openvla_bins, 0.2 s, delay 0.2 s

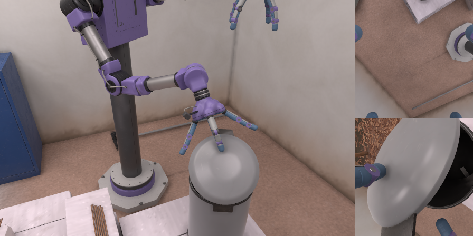R 158 97 957, 34 94 3, 8 -6 99, 119, tips 0 -69 179, 143 0 160, 0 70 179, -143 0 160. L 307 -394 1044, 1 86 51, -81 30 -51, 195, tips 0 110 179, 110 0 179, 0 -110 179, -110 0 179. Camera 1447, -1 -86 -51

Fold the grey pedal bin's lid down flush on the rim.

129 149 147 128 129 125 155 128 128 127 128 128 128 128 128 128 128 128 128 128 128 128 128 128 128 255 128 128 128 128 128 128 128 128 128 128 128 128
